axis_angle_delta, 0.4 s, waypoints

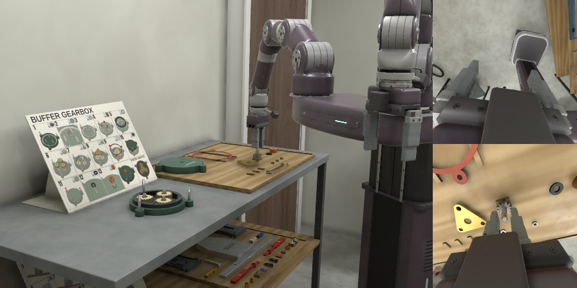R -24 -653 71, 0 1 -100, -89 -46 0, 24. L 246 340 274, 0 0 -100, 0 -100 0, 94. Base. Camera 973 1089 483, -41 -89 -20, -91 42 1

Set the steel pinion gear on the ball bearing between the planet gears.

right position: 0.0 0.0 -1.6; rotation: -0.95 0.15 0.29 0.1
left position: 0.0 0.0 0.0
base: 0.0 0.0 0.0
